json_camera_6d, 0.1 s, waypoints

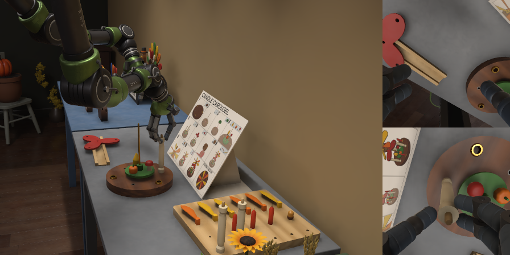R -102 35 1525, -3 95 31, -70 20 -69, 19, tips 0 -19 144, 12 17 146, -12 17 146. L -235 -127 1723, -9 97 20, 79 19 -58, 75, tips 0 47 145, 12 -46 147, -12 -45 147. Base. Camera 685, 3 -95 -32
{"right": {"position": [-0.102, 0.035, 1.525], "rotation": [0.717, 0.238, -0.656, -0.697, 0.198, -0.690], "gripper": 0.019, "thumb": [0.000, -0.019, 0.144], "index": [0.012, 0.017, 0.146], "middle": [-0.012, 0.017, 0.146]}, "left": {"position": [-0.235, -0.127, 1.723], "rotation": [0.605, -0.108, 0.789, 0.791, 0.194, -0.580], "gripper": 0.075, "thumb": [0.000, 0.047, 0.145], "index": [0.012, -0.046, 0.147], "middle": [-0.012, -0.045, 0.147]}, "base": [0.000, 0.000, 0.000]}

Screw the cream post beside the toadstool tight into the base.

{"right": {"position": [-0.102, 0.036, 1.525], "rotation": [0.717, 0.239, -0.655, -0.697, 0.205, -0.687], "gripper": 0.000, "thumb": [0.000, 0.001, 0.135], "index": [0.012, 0.001, 0.140], "middle": [-0.012, 0.001, 0.140]}, "left": {"position": [-0.235, -0.126, 1.723], "rotation": [0.605, -0.108, 0.789, 0.791, 0.195, -0.580], "gripper": 0.076, "thumb": [0.000, 0.047, 0.145], "index": [0.012, -0.045, 0.147], "middle": [-0.012, -0.045, 0.147]}, "base": [0.000, 0.000, 0.000]}
